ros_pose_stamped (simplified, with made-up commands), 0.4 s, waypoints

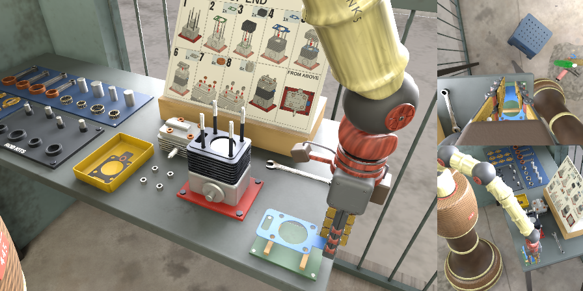R 691 -64 61, 0 0 -100, -71 -70 0, 24. Camera 403 -329 542, 24 75 -62, 95 -31 -1
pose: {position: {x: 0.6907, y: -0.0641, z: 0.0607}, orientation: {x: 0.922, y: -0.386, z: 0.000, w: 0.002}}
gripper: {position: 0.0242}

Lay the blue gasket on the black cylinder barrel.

pose: {position: {x: 0.6737, y: -0.0226, z: 0.2027}, orientation: {x: 0.922, y: -0.386, z: 0.001, w: 0.002}}
gripper: {position: 0.0156}
